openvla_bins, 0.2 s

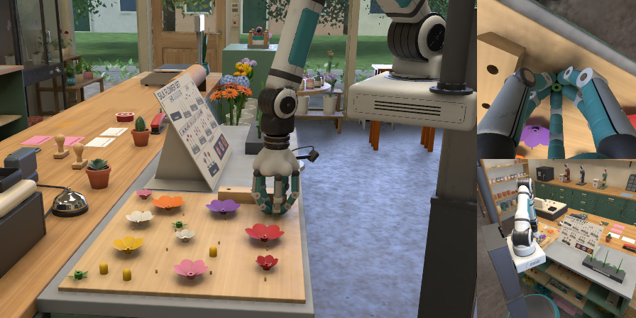R 85 114 1229, -1 96 29, -53 24 -81, 16, tips 0 -15 147, 15 -5 147, 9 13 147, -10 14 146, -15 -5 147. Base. Camera 484, 1 -96 -29

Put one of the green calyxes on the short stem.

128 128 128 128 128 128 0 128 130 128 126 129 128 126 126 128 130 126 128 130 129 127 128 128 128
